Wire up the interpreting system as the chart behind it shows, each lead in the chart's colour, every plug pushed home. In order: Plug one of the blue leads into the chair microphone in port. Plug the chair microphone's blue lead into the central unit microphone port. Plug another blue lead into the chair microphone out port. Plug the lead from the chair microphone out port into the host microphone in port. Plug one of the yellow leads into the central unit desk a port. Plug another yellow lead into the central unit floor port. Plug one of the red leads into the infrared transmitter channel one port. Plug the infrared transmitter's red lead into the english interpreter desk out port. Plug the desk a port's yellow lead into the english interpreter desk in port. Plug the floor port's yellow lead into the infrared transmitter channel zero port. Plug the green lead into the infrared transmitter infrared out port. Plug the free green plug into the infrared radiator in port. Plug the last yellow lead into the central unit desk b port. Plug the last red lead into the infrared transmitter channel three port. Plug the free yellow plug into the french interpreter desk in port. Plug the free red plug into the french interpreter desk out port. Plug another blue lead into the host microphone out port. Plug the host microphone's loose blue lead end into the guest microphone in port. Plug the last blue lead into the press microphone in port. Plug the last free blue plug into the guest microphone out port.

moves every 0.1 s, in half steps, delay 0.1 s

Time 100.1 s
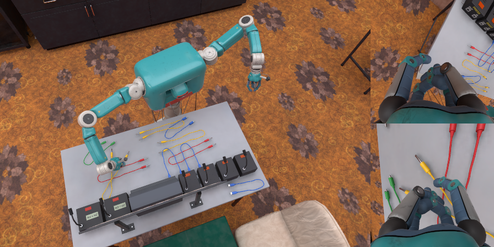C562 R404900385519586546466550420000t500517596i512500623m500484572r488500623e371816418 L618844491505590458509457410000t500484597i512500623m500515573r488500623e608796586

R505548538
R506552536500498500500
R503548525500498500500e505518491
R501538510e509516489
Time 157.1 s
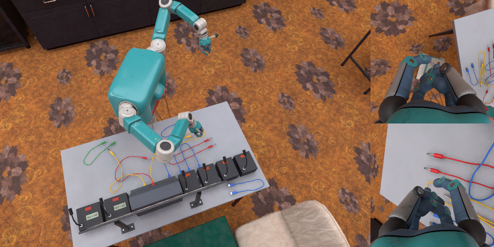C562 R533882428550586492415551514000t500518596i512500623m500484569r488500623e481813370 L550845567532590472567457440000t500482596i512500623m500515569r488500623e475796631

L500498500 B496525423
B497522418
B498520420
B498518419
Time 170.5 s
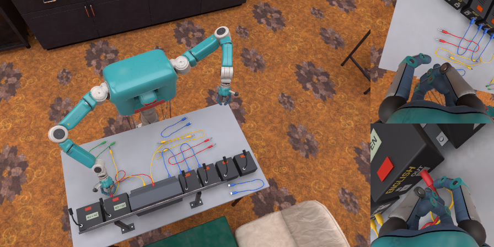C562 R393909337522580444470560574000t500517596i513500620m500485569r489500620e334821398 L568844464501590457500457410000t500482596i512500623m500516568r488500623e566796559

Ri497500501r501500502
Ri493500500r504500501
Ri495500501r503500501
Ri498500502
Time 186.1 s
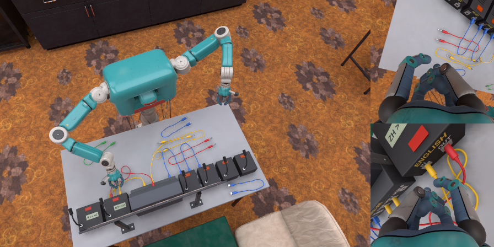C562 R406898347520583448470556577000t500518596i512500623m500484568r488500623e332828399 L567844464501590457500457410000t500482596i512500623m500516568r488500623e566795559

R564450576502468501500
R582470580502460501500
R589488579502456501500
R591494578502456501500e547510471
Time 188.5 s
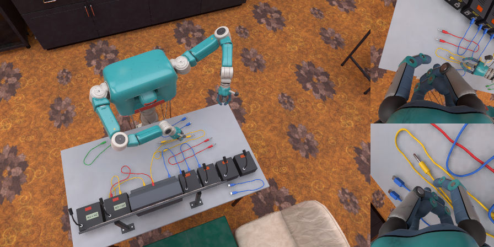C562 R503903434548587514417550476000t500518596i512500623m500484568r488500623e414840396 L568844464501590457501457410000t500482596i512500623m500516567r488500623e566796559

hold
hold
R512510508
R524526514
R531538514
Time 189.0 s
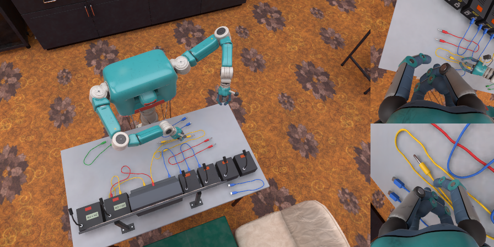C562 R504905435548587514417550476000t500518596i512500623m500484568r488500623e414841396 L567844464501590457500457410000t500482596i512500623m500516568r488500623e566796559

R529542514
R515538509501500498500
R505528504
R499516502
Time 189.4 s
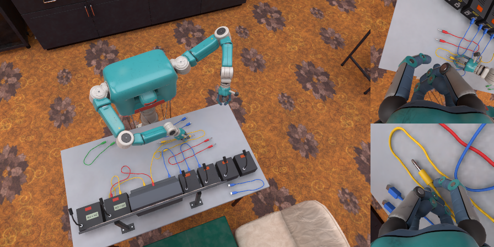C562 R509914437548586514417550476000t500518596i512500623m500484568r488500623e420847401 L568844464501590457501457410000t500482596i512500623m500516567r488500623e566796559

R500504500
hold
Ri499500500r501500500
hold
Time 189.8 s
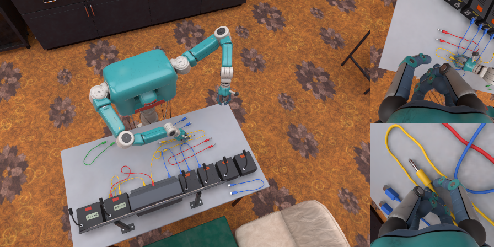C562 R509915437548586514417550476000t500518596i512500623m500484568r488500623e419848402 L568844464501590457501457410000t500482596i512500623m500516568r488500623e566796559

hold
R499500502502500501500
hold
Ri501500500
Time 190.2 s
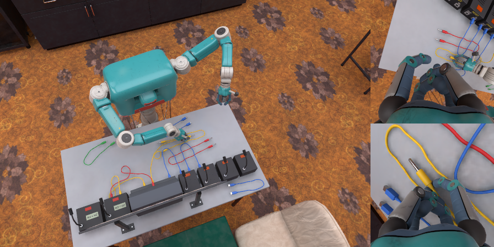C562 R509915437548586515417550477000t500518596i511500623m500484568r489500623e419848402 L568844464501590457501457410000t500482596i512500623m500516568r488500623e566796559

Rr499500500
Ri502500501
Rr498500500
Ri502500502
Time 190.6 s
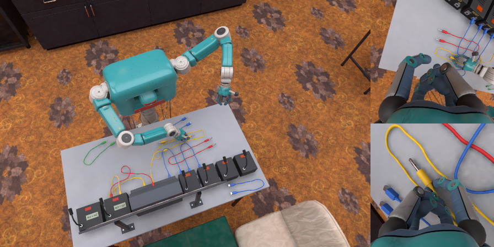C562 R509915437548586515417550477000t500518596i511500623m500484568r489500623e419848402 L568844464501590457501457410000t500482596i512500623m500516567r488500623e566796559

Rr503500501
Ri501500501r514500492
Ri488500494r514500492
Ri486500492r514500492
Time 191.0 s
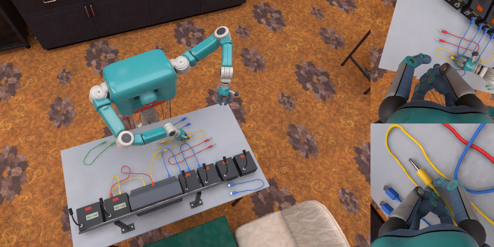C562 R509915437548586515417550477000t500518596i511500623m500484568r494500621e419848402 L568844464501590457500457410000t500482596i512500623m500516568r488500623e566796559

Rr513500491
hold
hold
Rr512500491
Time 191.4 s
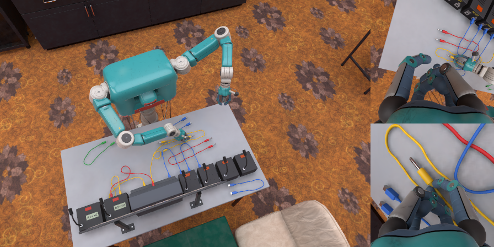C562 R509915437548586515417550477000t500518596i510500623m500484568r496500619e419848402 L568844464501590457501457410000t500482596i512500623m500516567r488500623e566796559

hold
hold
hold
R489478495
R479454488
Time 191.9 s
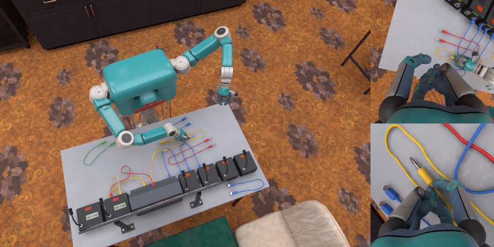C562 R509915437548586515417550477000t500518596i510500622m500484568r496500619e419848402 L568844464501590457501457410000t500482596i512500623m500516568r488500623e566796559

R468430478500510500500
R459418470500524500500
R446420455498544499500
R439430442498562499500
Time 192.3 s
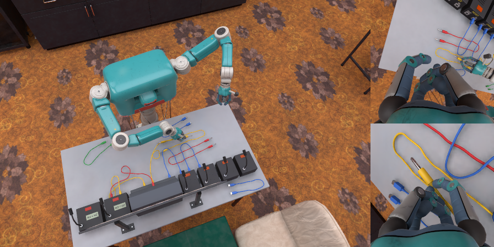C562 R503902432549586511415550484000t500518596i510500622m500484568r496500619e413841395 L568844464501590457501457410000t500482596i512500623m500516567r488500623e566796559

R435448432500572500500
R435464423500574500500e448488480
R433476418500574500500e452492484
R434482416498574499500e457498489
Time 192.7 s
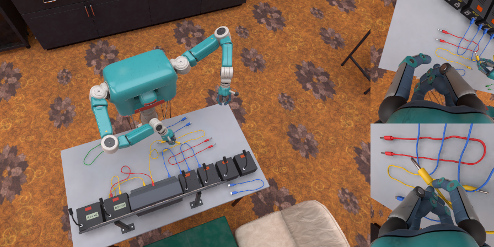C562 R489891417549586485418551526000t500518596i510500622m500484568r496500619e400837389 L568844464501590457501457410000t500482596i512500623m500516568r488500623e566796559

R434486416497574501500e462500491
R436482415499574502500e464498492
R440486412500572500500e472494494
R447490406498568499500e474494494
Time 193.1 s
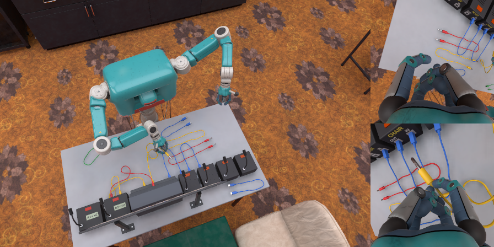C562 R474887398533586461444551565000t500518596i510500622m500485568r496500619e391836387 L568844464501590457501457410000t500482596i512500623m500516568r488500623e566795559

R464496408497546501500
R483504415499524502500
R500510434
R510510456500502500500
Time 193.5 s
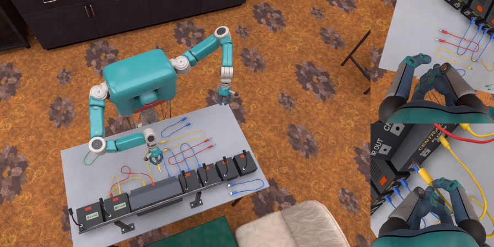C562 R466887377517586451470552580000t500518596i510500623m500484568r496500619e386835386 L568844464501590457500457410000t500482596i512500623m500516567r488500623e566795559

R508504479
R503500495
hold
hold
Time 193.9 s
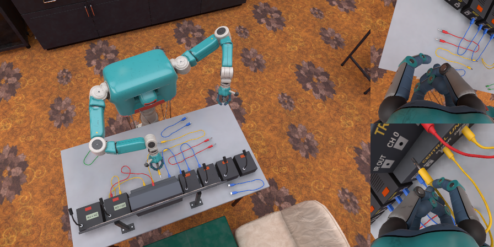C562 R467889371517586451471552581000t500518596i510500623m500484568r496500619e387836386 L568844464501590457501457410000t500482596i512500623m500516568r488500623e566795559

hold
R507500486493502497500
R512502470489504495500
R513500468491502496500
R510498474
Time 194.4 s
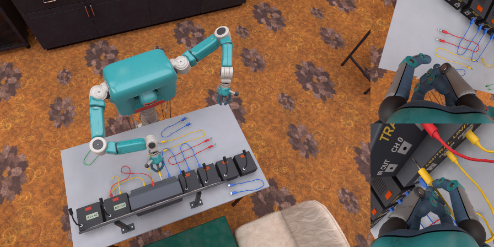C562 R468889368518583448473555579000t500518596i510500623m500485568r496500619e387836386 L568844464501590457501457410000t500482596i512500623m500516567r488500623e566795559

R506498487
hold
hold
hold
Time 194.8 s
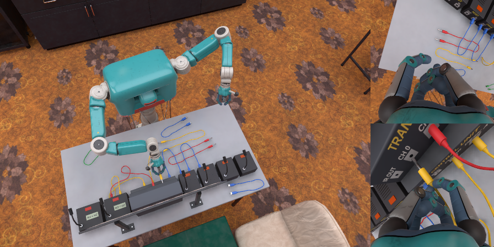C562 R470889364518582446474557578000t500518596i510500623m500484568r496500619e388837387 L568844464501590457501457410000t500482595i512500623m500516568r488500623e566795559

hold
R499498497500502500500
R498498495
R501498494
R501498494
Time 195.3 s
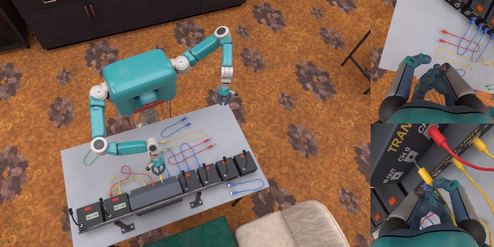C562 R470889364518582446474557578000t500518596i510500623m500484568r496500619e388837387 L568844464501590457501457410000t500482596i512500623m500516567r488500623e566795559

R503496495
R503496493
R503496493
R501498494
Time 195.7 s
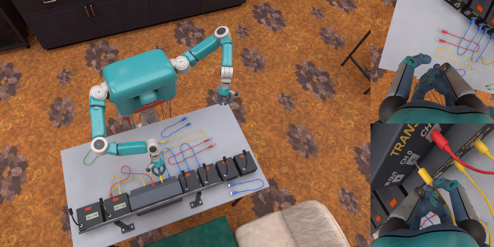C562 R470889362518582446474557578000t500518596i510500623m500484568r496500619e389837387 L568844464501590457501457410000t500482596i512500623m500516567r488500623e566795559

hold
R500498500
hold
hold
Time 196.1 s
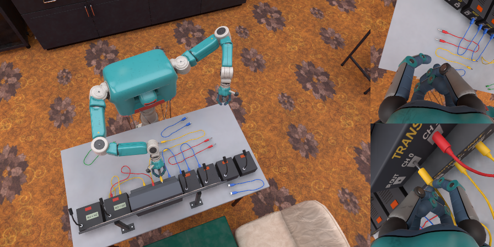C562 R471890361518582446475557578000t500518596i510500623m500484568r496500619e389837387 L568844464501590457501457410000t500482596i512500623m500516567r488500623e566795559

R502496492
R506496483
R507496475
R508498473
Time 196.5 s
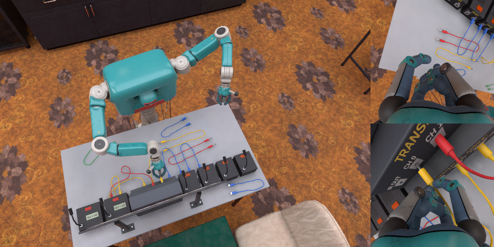C562 R471889359518582446474557578000t500518596i510500623m500484568r497500619e390836387 L567844464501590457500457410000t500482596i512500623m500516567r488500623e566795559

R507496475
R507496470
R507498470
R507498475
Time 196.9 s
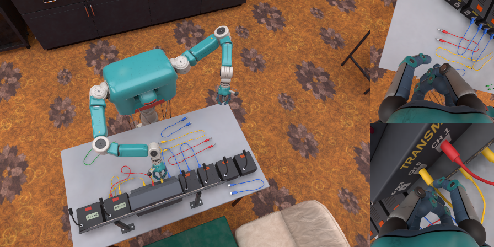C562 R473889356518583447474556579000t500518596i511500622m500484568r497500618e391836387 L567844464501590457500457410000t500482596i512500623m500516568r488500623e566795560

R506498472
R507498470
hold
hold
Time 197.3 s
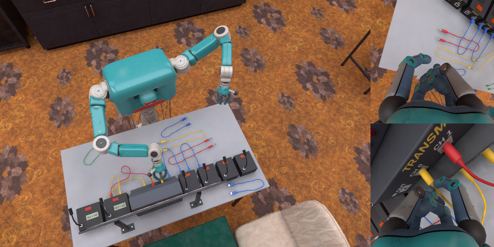C562 R473889355517583447474555579000t500518596i512500622m500484568r497500618e392836387 L567844465501590457500457410000t500482596i512500623m500516567r488500623e566795559

R504498478
R501498483
R500498491
R497498496
hold
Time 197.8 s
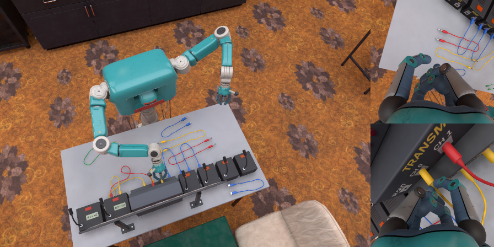C562 R473889355518583447474556579000t500518596i511500622m500484568r497500618e392836387 L567844464501590457500457410000t500482595i512500623m500516567r488500623e566795559

hold
hold
Ri502500502r490500504
Rr490500503
Ri503500503
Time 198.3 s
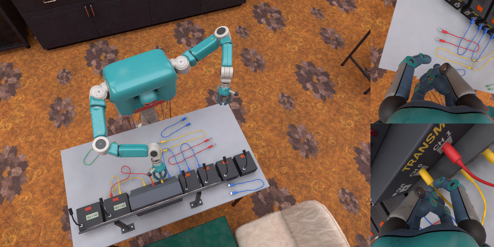C562 R473889355518582446474557578000t500518596i511500623m500484568r495500619e391836387 L568844464501590457500457410000t500482596i512500623m500516567r488500623e566795559

Ri503500502r490500503
R499498502i502500500r496500501
Ri500500498r499500500
Ri498500498r502500500
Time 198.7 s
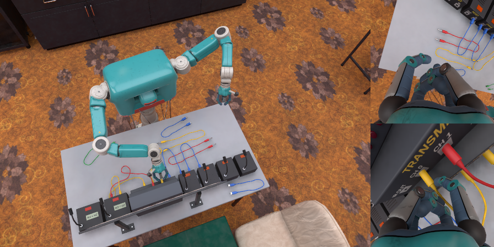C562 R473889355518582446474557578000t500518596i514500625m500484568r485500622e391836387 L568844464501590457501457410000t500482595i512500623m500516567r488500623e566795559

Rr503500500
Rr502500501
hold
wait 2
R495474515
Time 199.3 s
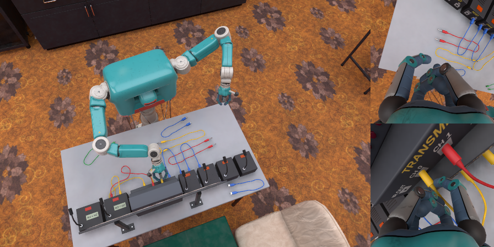C562 R473890355518582446474557578000t500518596i512500623m500484568r488500623e391836387 L568844464501590457501457410000t500482596i512500623m500516567r488500623e566795559

R484452530500498500500
R455446543500488500500
R423456550502474501500e404466488
R400478548504450502500
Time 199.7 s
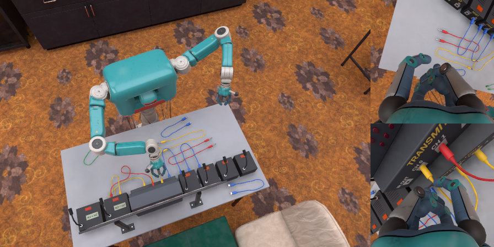C562 R468882360520582447472557577000t500518596i512500623m500484568r488500623e385833386 L568845464501590457501457410000t500482596i512500623m500516567r488500623e566795559

R388500545504430502500
R384512540504422502500
R385514537503422504500
R396514533503428504500e380448554 Le500500500
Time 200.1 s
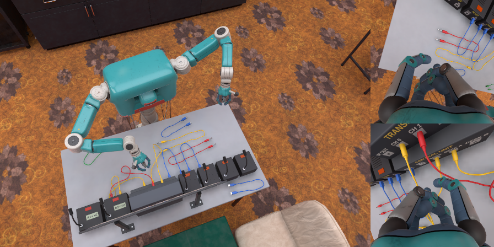C562 R446881370540583462439555557000t500518596i512500623m500484568r488500623e353827389 L568844464501590457500457410000t500482596i512500623m500516567r488500623e566796559

R409514530504434502500e409446552
R416510524502438501500
R418512523499440502500
R420512524499442502500
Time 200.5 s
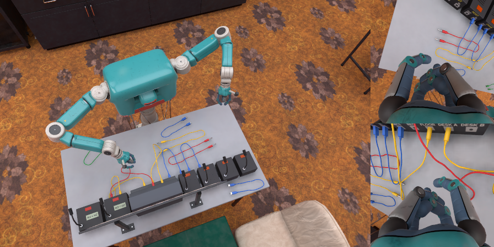C562 R425884377551585487418553522000t500518596i512500623m500484568r488500623e331817400 L568844464501590457501457410000t500482596i512500623m500516567r488500623e566795559

R417512527501440503500
R412510527501434503500e456508541
R410512533499430502500e462516538
R402516540499426502500
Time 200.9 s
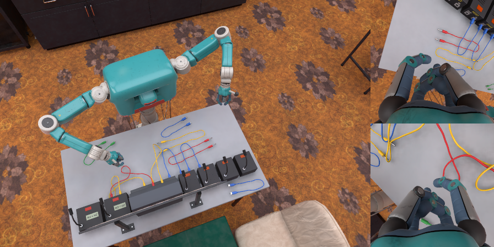C562 R407887383550586510416551484000t500518596i512500623m500484568r488500623e320815409 L568845464501590457501457410000t500482595i512500623m500516567r488500623e566796559

R401522551499428502500
R408530569500448500500
R421536582500470500500
R439540588500486500500
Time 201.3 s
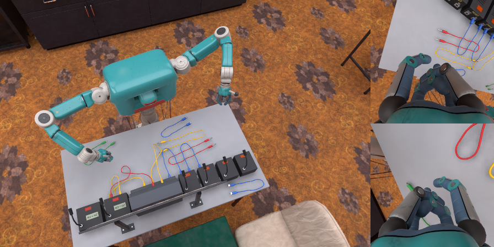C562 R386893395539586531432550447000t500518596i512500623m500484568r488500623e314813417 L568844464501590457501457410000t500482596i512500623m500516567r488500623e566796559

R456538583
R471528566
R483518545
R492508521
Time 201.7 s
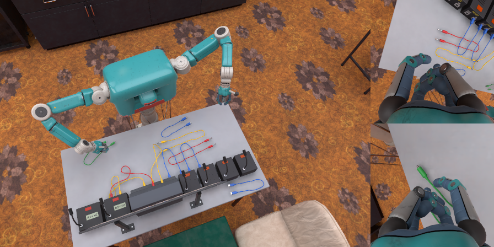C562 R375901412537586534435550443000t500518596i512500623m500484568r488500623e310808425 L568844464501590457501457410000t500482595i512500623m500516567r488500623e566796559

hold
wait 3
R500498500
hold
hold
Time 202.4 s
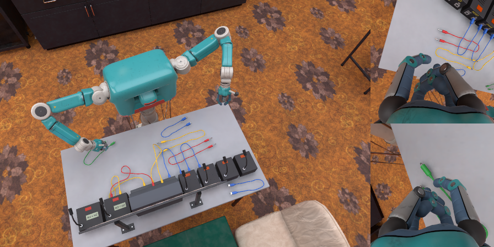C562 R374902414537586534435550443000t500518596i512500623m500484568r488500623e309807426 L568844464501590457500457410000t500482596i512500623m500516567r488500623e566796559

R506514510500498500500
R512530521
R515542525500498500500
R512546521497498501500
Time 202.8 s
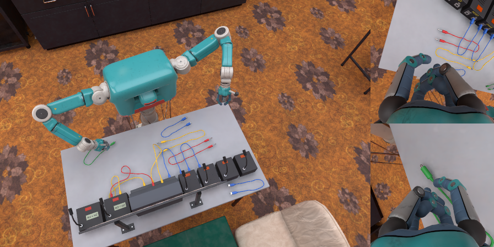C562 R376907417537586534436550442000t500518596i512500623m500484568r488500623e310810425 L568844464501590457501457410000t500482595i512500623m500516567r488500623e566796559

R507540514
R501530507500500500500
R499516502
R500504500
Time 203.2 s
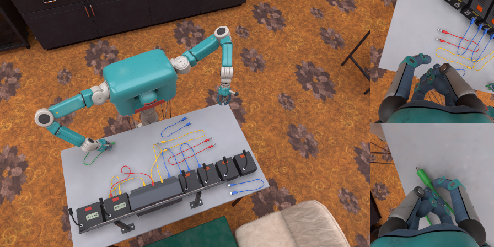C562 R378915420536587534436550441000t500518596i512500623m500484568r488500623e310818422 L568844464501590457501457410000t500482596i512500623m500516567r488500623e566796559

hold
Ri500500501
hold
R500500500498500499500i501500501
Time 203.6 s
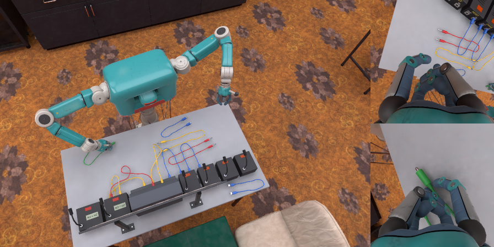C562 R378915419536587534436550441000t500518596i511500623m500484568r488500623e310818421 L568844464501590457501457410000t500482596i512500623m500516567r488500623e566796559

Ri502500501
Ri503500502
Ri504500502r501500501
Ri505500502
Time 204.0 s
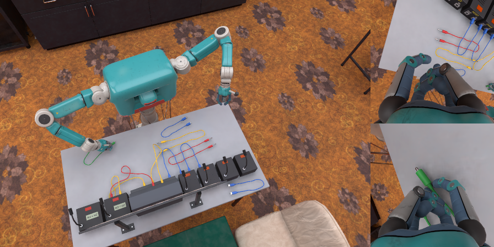C562 R378915419537587533437550441000t500518596i510500623m500484568r488500623e310818422 L568844464501590457501457410000t500482596i512500623m500516567r488500623e566796559

R499502502i507500502
Ri495500498r509500497
Ri486500492r514500492
Rr512500493
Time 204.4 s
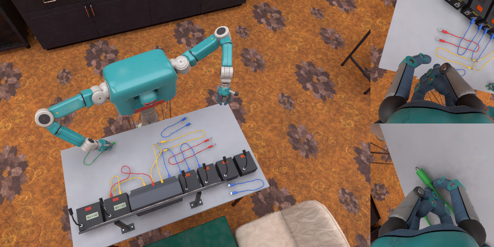C562 R378915419537587533437550441000t500518596i510500623m500484568r492500622e310818422 L568844464501590457501457410000t500482596i512500623m500516567r488500623e566796559

Ri489500494r510500494
Ri490500495
hold
Ri491500495
hold
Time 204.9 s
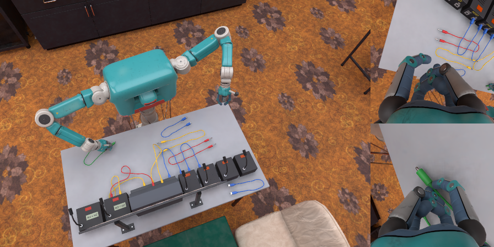C562 R378916419537587533437550441000t500518596i508500622m500484568r493500621e310818422 L568844464501590457501457410000t500482596i512500623m500516567r488500623e566796559

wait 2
R495476496
R494450489
R506430469
R525422452
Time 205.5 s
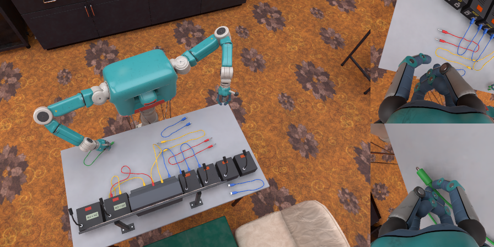C562 R377909417537587533436549441000t500518596i508500622m500484568r493500621e310814423 L567844464501590457500457410000t500482596i512500623m500516567r488500623e566796559

R553430443500508500500
R580446447501520498500
R598462462501538498500
R604474476500556500500e529524458
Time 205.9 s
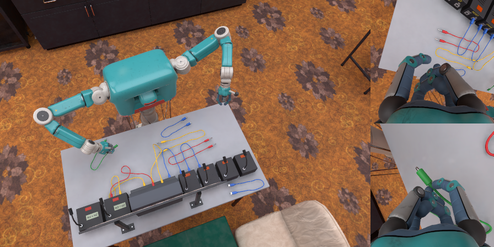C562 R391896406540587529431550448000t500518596i508500622m500484568r493500621e312813420 L568844464501590457500457410000t500482596i512500623m500516567r488500623e566796559

R602480486500560500500
R593484491501558498500
R586486492501556498500
R585486494501556498500
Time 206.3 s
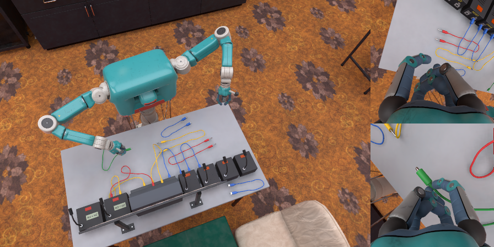C562 R412892402549586510416550481000t500518596i508500622m500484568r493500621e318819411 L568844464501590457501457410000t500482596i512500623m500516567r488500623e566795560

R588486493501556498500e556566451
R595486491501560498500
R605484488498568499500
R616482488498574499500
